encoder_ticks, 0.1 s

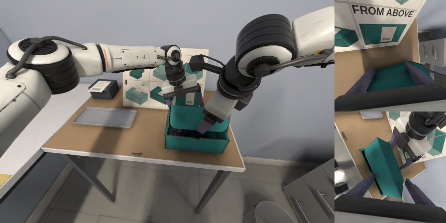R joints 133 25 -117 114 -84 64 22, 475 -74 155, 44 3 -90, 81 -45 38, 110. L joints 101 11 -108 61 -58 67 46, 579 -10 60, 3 -34 -94, 6 -94 35, 110. Torso joints 312. Head 10 41. Camera 153 14 437, 74 13 -66, 17 -99 0
3560,2329,717,3350,1097,2777,2293,110,3201,2173,816,2736,1383,2805,2575,110,312,2158,2519

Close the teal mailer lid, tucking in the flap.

3517,2317,717,3288,1154,2791,2222,110,3200,2173,816,2735,1383,2805,2574,110,312,2159,2519
